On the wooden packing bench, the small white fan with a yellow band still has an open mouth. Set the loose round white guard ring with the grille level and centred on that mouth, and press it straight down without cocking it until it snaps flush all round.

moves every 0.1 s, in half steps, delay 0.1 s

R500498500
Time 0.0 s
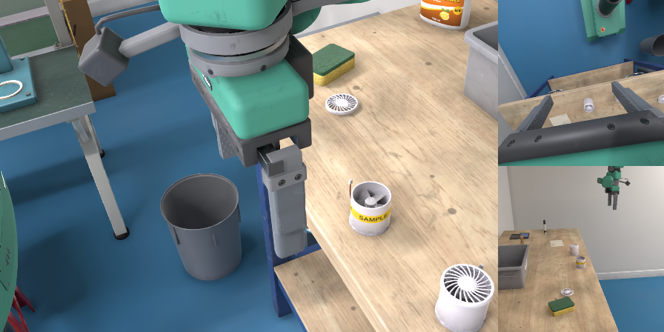C541 R494579330499600501465499593110e442489351

R501500509
R505506525499498497500
R511514545498498493500
R516520562497498489500
R520524576497496484500
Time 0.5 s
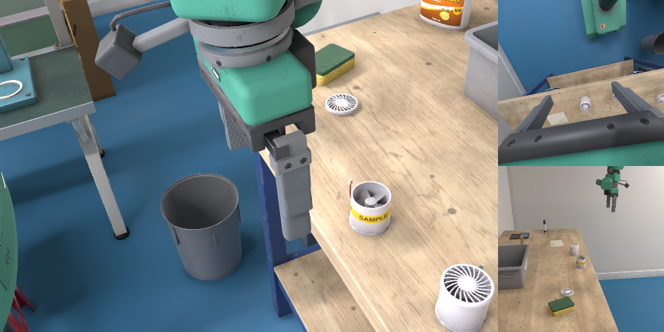C541 R496582337503600499464502593110e442489355

R526528592494492477500
R526534598497492476500
R529532601500492473500
R529532603504490474500
R525532606505488476493
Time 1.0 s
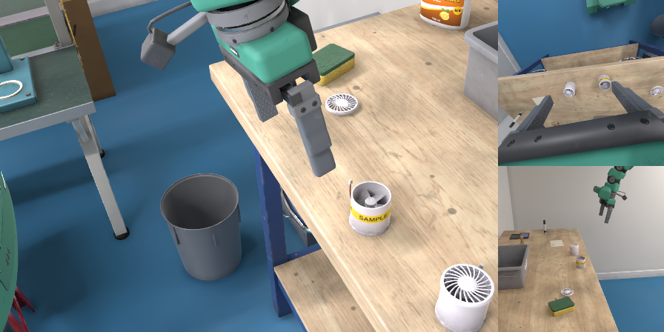C541 R503591363524597497459513590110e439491372

R527534603508488482500
R524536606510488488488
R520538605512488495500
R522536605511488497496
R522536605511488497500
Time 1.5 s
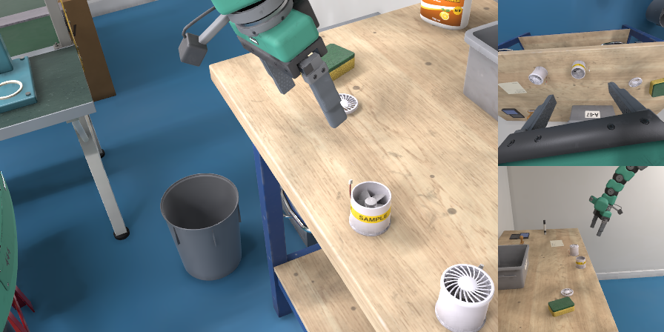C541 R510601392534594507451511587094e442497384

R522538605513488500495
R522542605513488500500
R521542601511490499495
R518542602509490499500
R519546600508490500500
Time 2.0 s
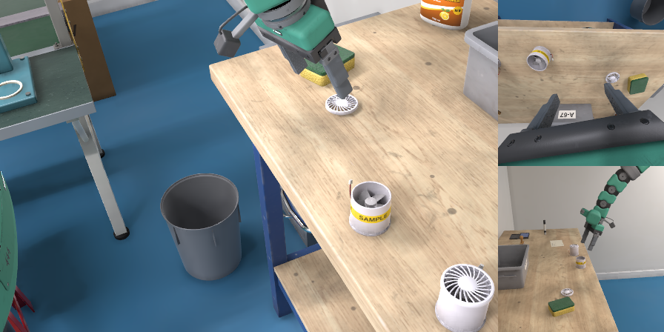C541 R515613420533593518443504582084e453506396

R521546601508492500500
R524550598506496500500
R524554591504498499500
R525558587503498499497
R525556575503498499497
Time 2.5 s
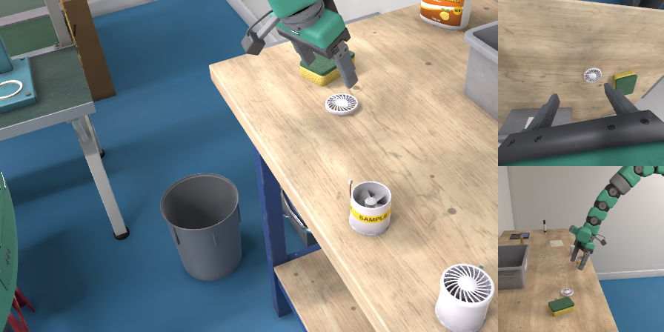C541 R521627446530592523439500579084e463519413

R520552557503500499497
R518542537
R514532523
R507520511
R501506503
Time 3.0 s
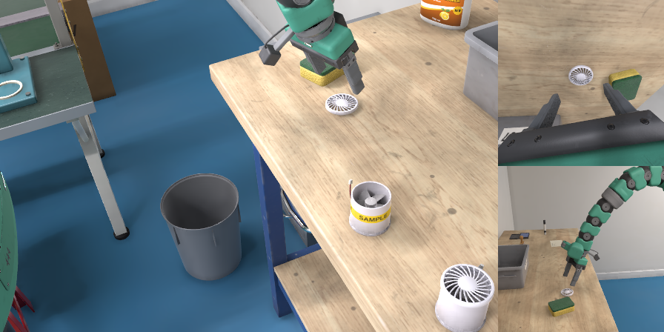C541 R526640458531592524439500579081e470532425

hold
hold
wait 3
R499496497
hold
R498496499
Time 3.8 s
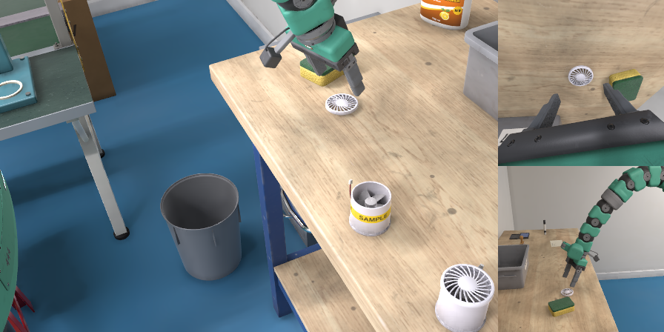C541 R526640458531592524439500579081e470533425

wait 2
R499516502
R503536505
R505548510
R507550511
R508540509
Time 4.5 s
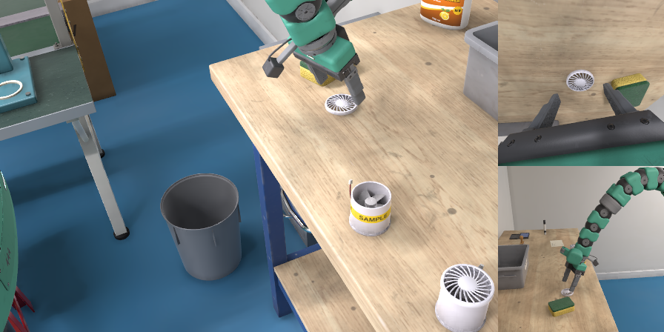C541 R527647459531592524439500579081e473538427

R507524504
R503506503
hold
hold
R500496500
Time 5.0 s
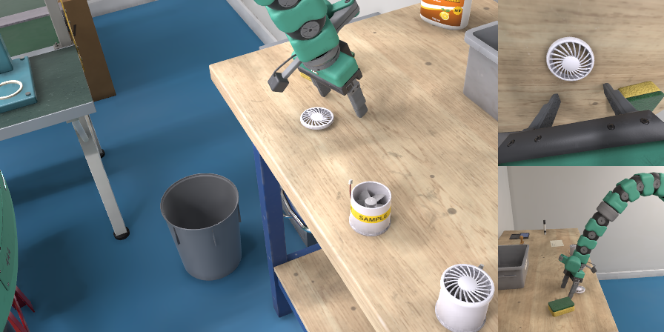C541 R528653460531592524439500579081e475544428

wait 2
R492482493
R481468486
R462466474
R447482462
R449504463
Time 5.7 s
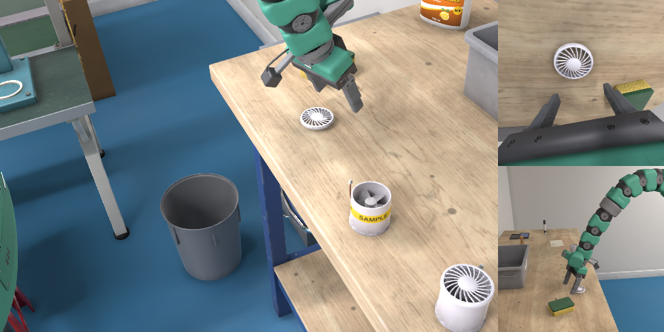C541 R525649458532592524439500579081e472538425

R462522474497500501500
R481526486
R494520494
R500510500499500502500
hold
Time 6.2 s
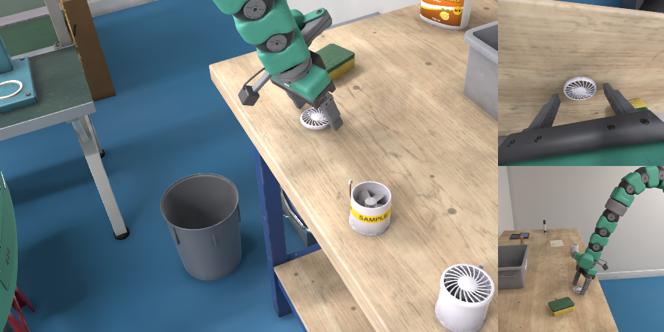C541 R517653452531592523439500579081e470539421

hold
hold
R501498498500500500460
R501498498500500500460
R498496499500500500460
R498496499500500500460
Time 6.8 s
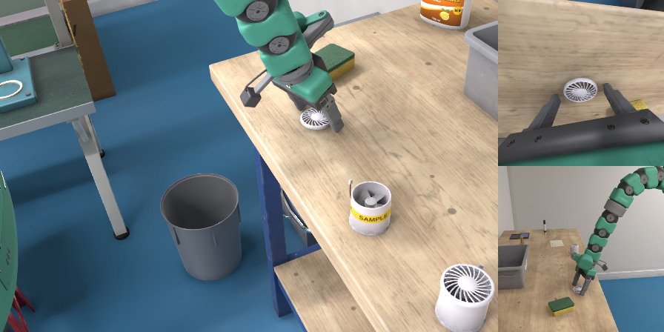C541 R517654452530592523439500579076e471539422

R498498499500500500490
R500498500500500500490
R498490499500500500490
R499476497
R501462490500502500500
R503450478500506500500
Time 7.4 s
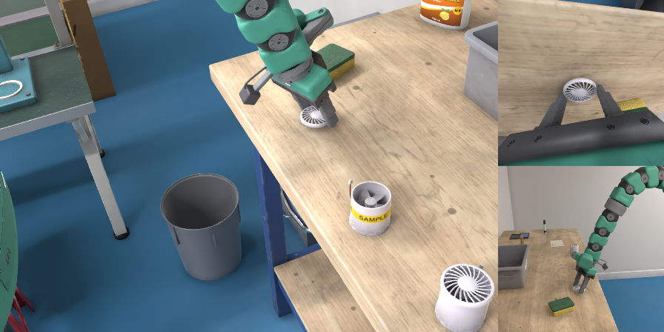C541 R517651452531592523439500579056e470537421

R506442460500510500500
R510440440500518500500
R516444423500526500500
R519454414500530500500
R521464406497532501500
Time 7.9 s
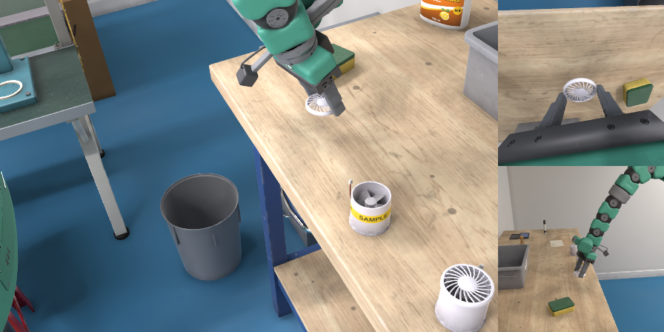C541 R519637439534592520450500587056e465526413

R522470404497534501500
R522476404498534499500
R522482402498532499500
R520490402500530500500
R520498402498526499500
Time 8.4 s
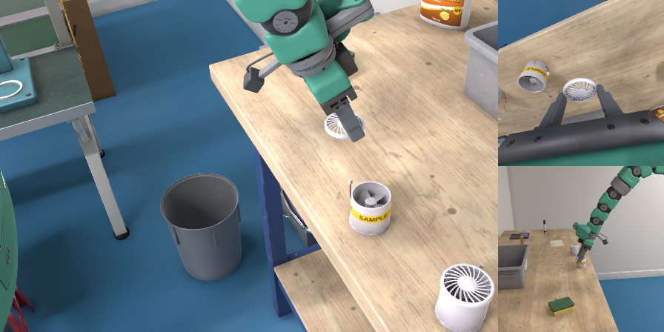C541 R525630413537592509478500598056e464520403

R520504410498520499500
R516508428498512499500
R511510445499508497500
R507510463
R503506478500500500500
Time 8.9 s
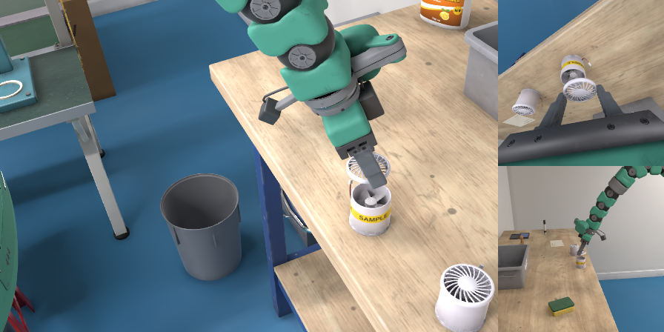C541 R529632391538592502494500600056e468522391

hold
hold
hold
hold
hold
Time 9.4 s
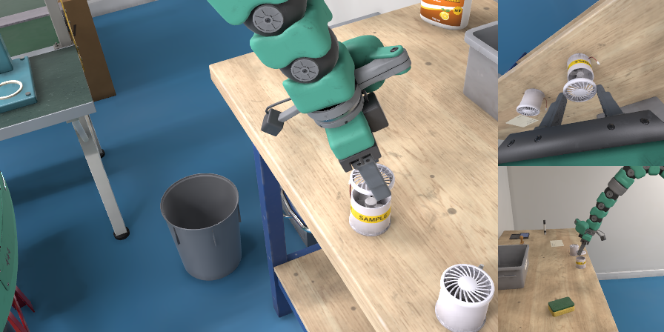C541 R530633389538592502494500600056e469522388

R499508502
R501518504
R501522504
R499520504
R499516502
R500512500
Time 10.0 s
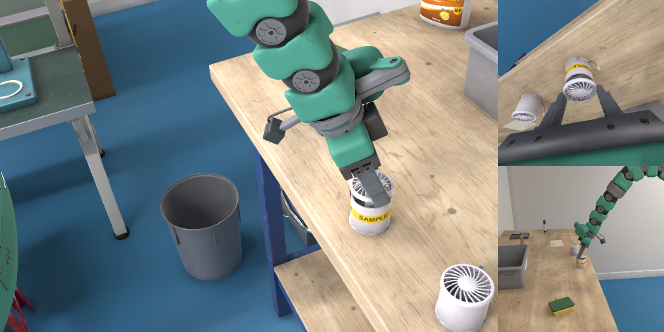C541 R530638390538592502494500600056e471526389

R501508498
R500508500
R500506500
R498506499
R498508499
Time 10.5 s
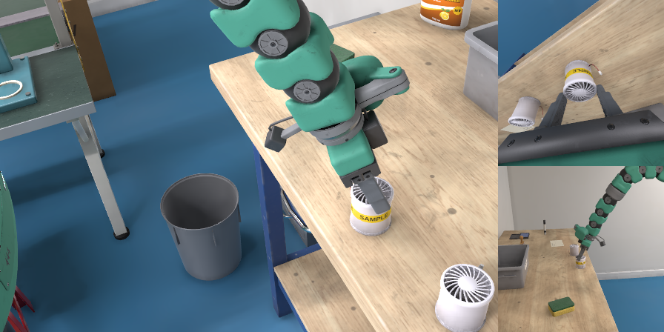C541 R530641390538592502494500600056e472528389

R498512499
hold
hold
R498506499
R498502499500500500526
R498500499
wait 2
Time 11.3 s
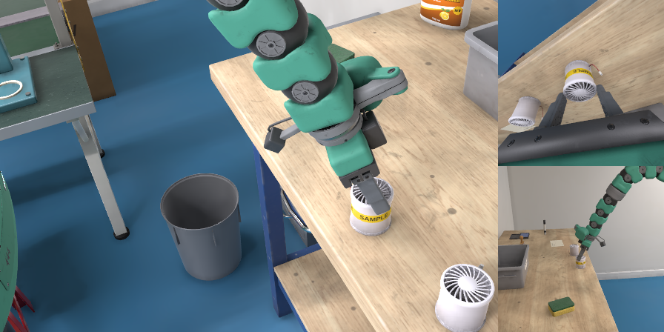C541 R530641390539592502494500600082e472528389

R498496499
R494484498
R490470499
R485456500
R482446498e469462511
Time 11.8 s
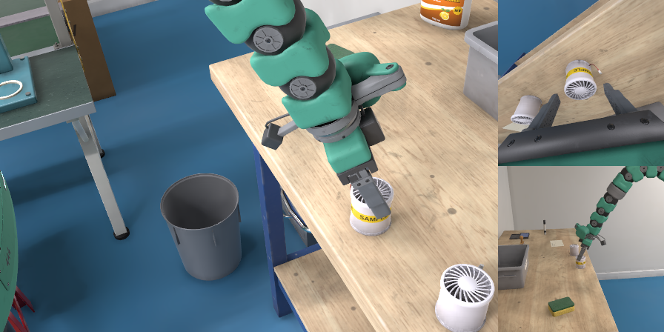C541 R529638390539592502494500600082e470526389

R478432497499500502500e460452513
R473428498
R473436500501500504500
R477442499
R480456498
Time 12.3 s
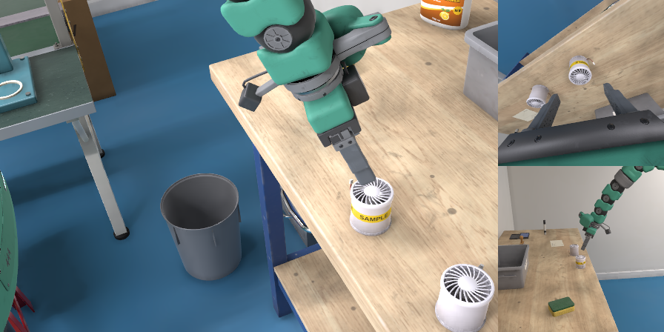C541 R523621389538592502494500600082e459513391

R484466497
R492480498499502502500
hold
hold
hold
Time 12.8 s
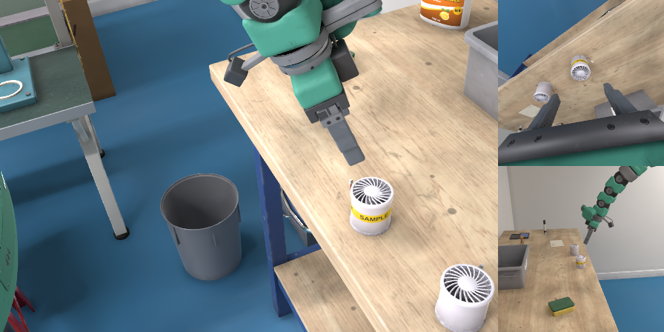C541 R520614389537593502495500600082e455508391

hold
hold
hold
hold
hold
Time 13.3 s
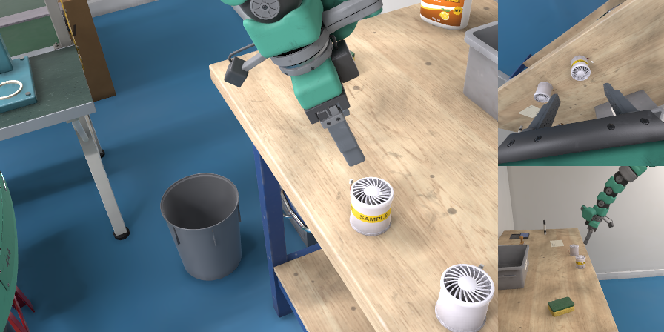C541 R520614389537593502495500600082e455508391

hold
hold
hold
hold
hold
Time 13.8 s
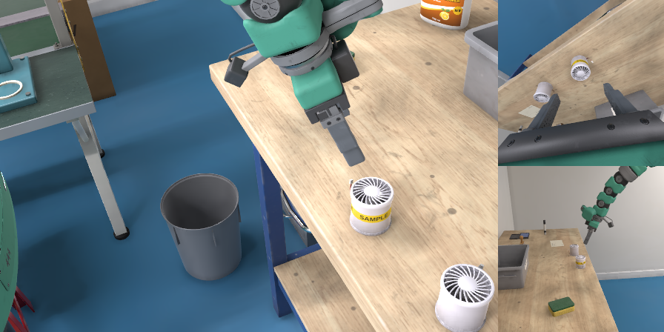C541 R520614389537593502495500600082e455508391

done
